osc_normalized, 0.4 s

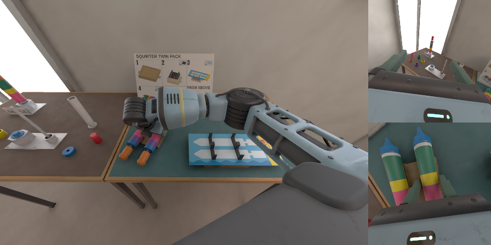R 595 -55 35, 32 -24 -92, -63 -77 -1, 50. L 401 496 394, 97 22 -7, 22 -97 -7, 110. Base. Head -22 45. Camera 215 -31 465, 65 -27 -71, -38 -93 0

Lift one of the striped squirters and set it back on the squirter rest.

[-0.002, 0.001, -0.008, 0.000, 0.000, 0.000, 0.82, 0.000, 0.000, 0.000, 0.000, 0.000, 0.000, -1.00, 0.000, 0.000, 0.000, 0.000, 0.000]
